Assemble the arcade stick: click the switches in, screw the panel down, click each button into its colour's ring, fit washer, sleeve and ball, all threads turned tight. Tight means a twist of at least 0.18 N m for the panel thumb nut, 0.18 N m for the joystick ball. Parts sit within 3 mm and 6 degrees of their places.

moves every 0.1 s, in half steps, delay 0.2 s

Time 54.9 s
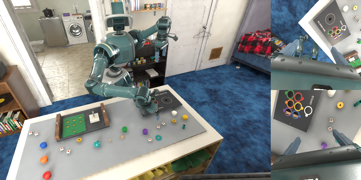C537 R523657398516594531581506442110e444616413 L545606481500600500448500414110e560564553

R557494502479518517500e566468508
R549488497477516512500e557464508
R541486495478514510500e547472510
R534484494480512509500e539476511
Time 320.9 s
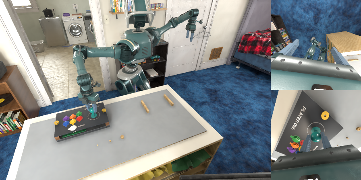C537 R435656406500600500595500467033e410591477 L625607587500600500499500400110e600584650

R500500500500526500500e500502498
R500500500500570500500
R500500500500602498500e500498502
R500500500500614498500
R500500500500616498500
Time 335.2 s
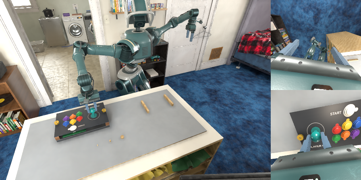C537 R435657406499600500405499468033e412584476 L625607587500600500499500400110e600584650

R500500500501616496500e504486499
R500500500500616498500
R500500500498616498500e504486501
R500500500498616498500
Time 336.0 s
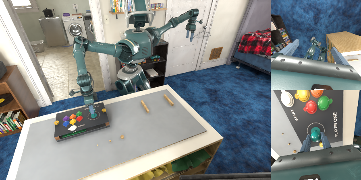C537 R435657406500600501477499597033e415577474 L625607587500600500499500400110e600584650

R500500500500570500500e504490499
R500500500500564500500
R500500500500494500500
hold
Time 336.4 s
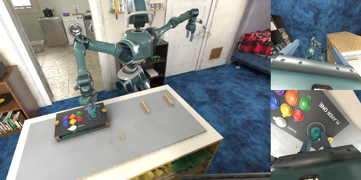C537 R435657406500600500527500596033e417574474 L625607587500600500499500400110e600584650

hold
hold
hold
R500500500500514500500
R500500500500530500500
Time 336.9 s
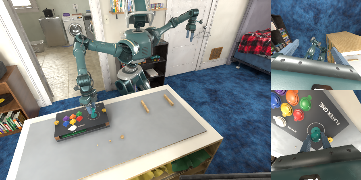C537 R435657406500600500526500597033e417574474 L625607587500600500499500400110e600584650

R500500500500526500500
hold
hold
R500500500500504500510
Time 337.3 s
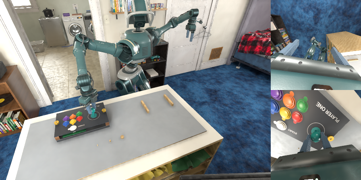C537 R435657406500600500537500593033e417573474 L625607587500600500499500400110e600584650

hold
hold
hold
R500498500
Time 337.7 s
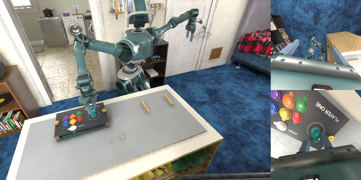C537 R435657406500600500538500592037e417573474 L625607587500600500499500400110e600584650

R500488500
R500472500
R500446500
R500424500
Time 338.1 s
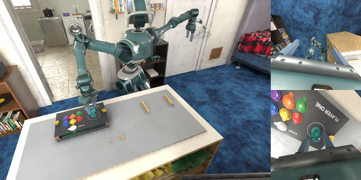C537 R435656406500600500539500592043e417573474 L625607587500600500499500400110e600584650

R500412500e503480519
R500416500e503482517
R500436500e504486511
R500458500e503490505
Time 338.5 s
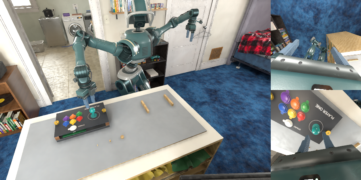C537 R435644406500600500539500592043e418569477 L625607587500600500499500400110e600584650

R500480498
hold
R500502500
hold
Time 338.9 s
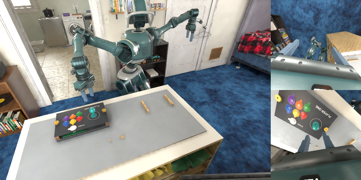C537 R435632406500600500539500592043e419566479 L625607587500600500499500400110e600584650

hold
hold
hold
hold
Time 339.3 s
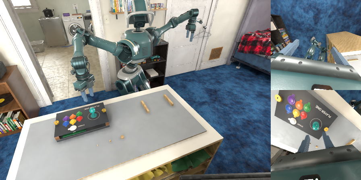C537 R435632406500600500539500592043e419566479 L625607587500600500499500400110e600584650

hold
hold
hold
hold
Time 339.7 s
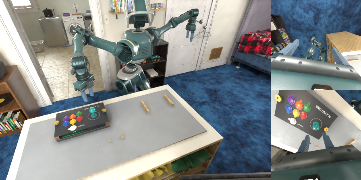C537 R435632406500600500539500592043e419566479 L625607587500600500499500400110e600584650

hold
hold
hold
hold
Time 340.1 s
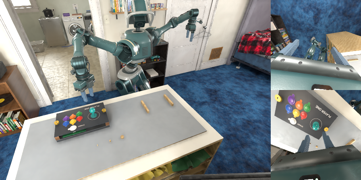C537 R435632406500600500539500592043e419566479 L625607587500600500499500400110e600584650

done
